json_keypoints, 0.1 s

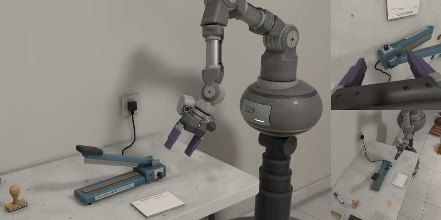R 581 41 124, 48 -22 -85, 88 4 48, 94. Camera 1469 1146 706, -57 -76 -30, -80 60 0
{"arm": {"points": [523.3, 66.9, 225.9, 530.8, 38.3, 96.4, 630.6, 43.1, 151.2]}}

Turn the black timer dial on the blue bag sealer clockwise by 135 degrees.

{"arm": {"points": [525.3, 68.9, 229.5, 530.5, 40.1, 99.9, 631.2, 44.5, 153.2]}}
